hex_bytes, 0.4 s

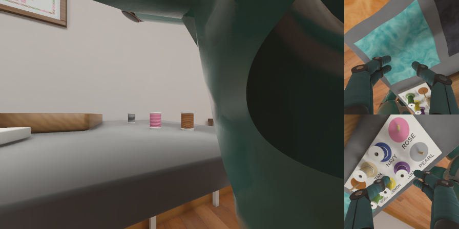R -276 -48 31, 1 100 0, 95 -1 -31, 51, tips 0 -34 146, 12 34 147, -12 33 147. L -651 -84 -56, 0 100 1, 14 -1 99, 43, tips 0 31 145, 12 -30 146, -12 -30 147. Base. Head -43 0. Camera 37, 0 0 100, 100 0 0

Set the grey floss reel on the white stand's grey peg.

B317A76EA80080080097A800800800800800800800800800800800800800800800A73800800800800800800800800800800800800800800
